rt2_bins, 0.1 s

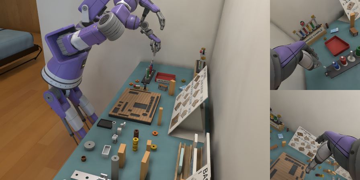R 462 -26 1304, 0 0 -100, 100 0 0, 96, tips 15 -12 123, 21 106 124, 4 106 125, -13 107 122. L 398 555 983, 0 -1 -100, -100 2 0, 8, tips 15 -35 124, 24 -58 126, 5 -57 125, -10 -43 56. Base. Camera 688 -1196 1552, -21 86 -47, 96 27 6

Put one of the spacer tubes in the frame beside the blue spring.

0 128 128 128 128 128 128 0 128 128 128 128 128 128 128 128 128 128 128 128 126 131 128 129 129 129 255 128 128 128 128 128 128 128 128 128 128 128 128 128 128 128
